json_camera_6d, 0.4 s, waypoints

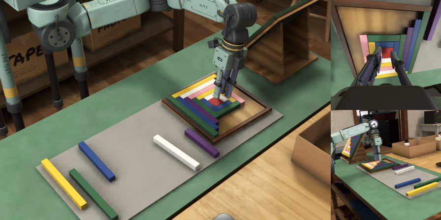R 169 -57 1434, -14 82 56, -76 27 -58, 24. Base. Camera 1769, 0 -75 -66
{"arm": {"position": [0.169, -0.057, 1.434], "rotation": [0.629, 0.512, -0.585, -0.765, 0.272, -0.585], "gripper": 0.024}, "base": [0.000, 0.000, 0.000]}

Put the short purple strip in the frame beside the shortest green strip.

{"arm": {"position": [0.083, 0.025, 1.355], "rotation": [0.646, 0.503, -0.574, -0.763, 0.406, -0.503], "gripper": 0.024}, "base": [0.000, 0.000, 0.000]}
